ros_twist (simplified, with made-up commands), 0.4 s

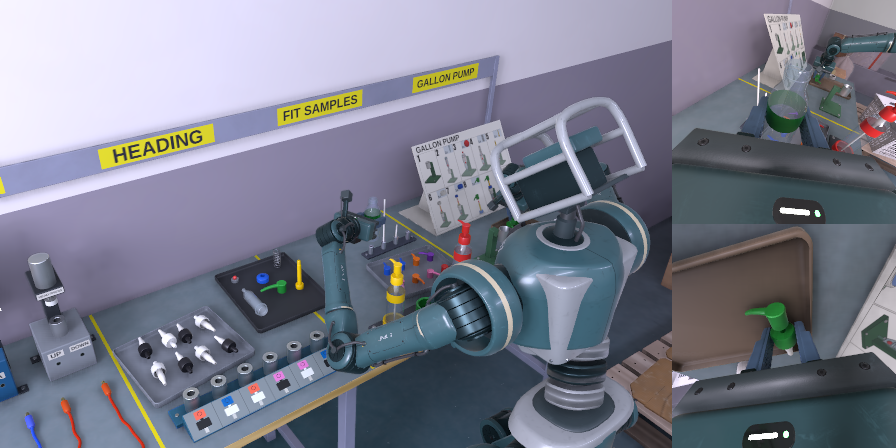R 541 -559 21, 3 -38 -92, 100 7 1, 31. L 563 46 220, 33 -91 -24, -94 -34 0, 42. Base. Camera -538 955 1052, 70 -50 -51, -58 -82 0

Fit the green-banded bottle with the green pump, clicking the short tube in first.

right_twist: {linear: {x: 0.001, y: 0.009, z: 0.028}, angular: {x: 0.00, y: 0.00, z: 0.00}}
right_gripper: {position: 0.000}
left_twist: {linear: {x: 0.000, y: 0.000, z: 0.000}, angular: {x: 0.00, y: 0.00, z: 0.00}}
left_gripper: {position: 0.033}
cmd_vel: {linear: {x: 0.000, y: 0.000}, angular: {z: 0.000}}
